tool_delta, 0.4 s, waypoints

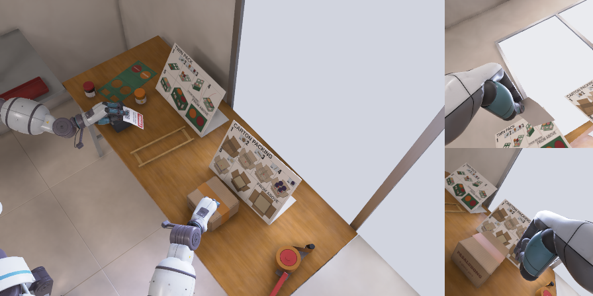R 21 1545 677, 21 94 28, 47 -35 81, 0, tips 30 54 100, 26 60 154, 8 54 93. L -361 1475 1104, 80 46 37, -42 89 -20, 0, tips 22 -49 152, 25 -63 155, 9 -56 79. Base. Camera 1828, 4 84 54, 100 -5 0

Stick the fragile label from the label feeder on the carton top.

R492538528490516472500t500501499i500499500m500500500 L576440522501521510501t504488496i502513495m500500500 B500500500
